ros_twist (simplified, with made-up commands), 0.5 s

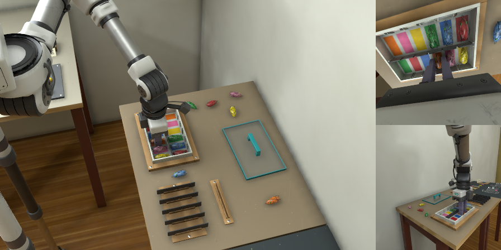R 545 31 20, 1 0 -100, -12 -99 0, 16. Base. Camera 303 -786 1071, 25 60 -76, 93 -38 0

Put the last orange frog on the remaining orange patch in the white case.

twist: {linear: {x: 0.000, y: 0.000, z: 0.030}, angular: {x: 0.00, y: 0.00, z: 0.00}}
gripper: {position: 0.020}
cmd_vel: {linear: {x: 0.000, y: 0.000}, angular: {z: 0.000}}
